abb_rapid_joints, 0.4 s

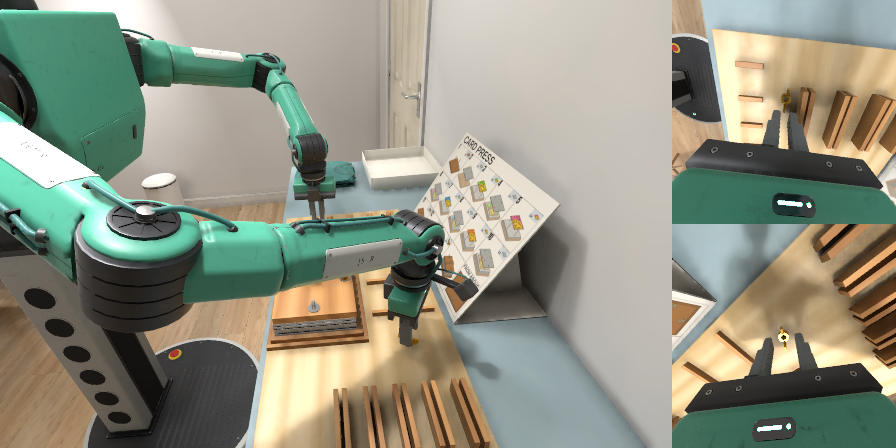R joints 69 34 -89 66 78 -72 -117, 697 -280 848, 0 0 -100, -49 -87 0, 32. L joints 77 35 -109 101 -107 68 157, 530 146 861, 0 1 -100, 100 -8 0, 12. Torso joints 739. Base. Camera 575 -731 1360, 0 86 -51, 100 -5 -7
T_ROB_R: MoveAbsJ [68.6,34.3,-89.4,66.2,77.9,-72.1,-117.0], vmax, fine, tool0;
T_ROB_R: g_MoveTo 32.0;
T_ROB_L: MoveAbsJ [77.4,34.6,-108.6,101.3,-106.8,67.6,157.2], vmax, fine, tool0;
T_ROB_L: g_MoveTo 11.8;
Set_torso [739.3];
Set_base [0.0,0.0,0.0];

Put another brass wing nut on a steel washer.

T_ROB_R: MoveAbsJ [66.6,32.9,-89.4,63.6,77.2,-70.3,-117.4], vmax, fine, tool0;
